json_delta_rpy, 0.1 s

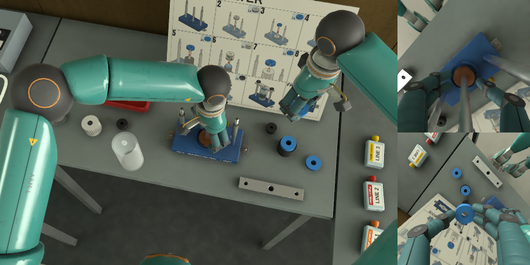R 518 -234 198, 0 0 -100, -65 76 0, 30, tips 0 -23 145, 12 23 146, -12 24 147. L 493 -40 55, 0 1 -100, 77 64 1, 45, tips 0 32 146, 12 -30 146, -12 -31 147. Base. Camera 116 -65 905, 40 5 -91, 13 -99 0

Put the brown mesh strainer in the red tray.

{"right": {"grip": 0.12}, "left": {"position": {"x": -0.1, "y": -0.1, "z": -0.4}}}
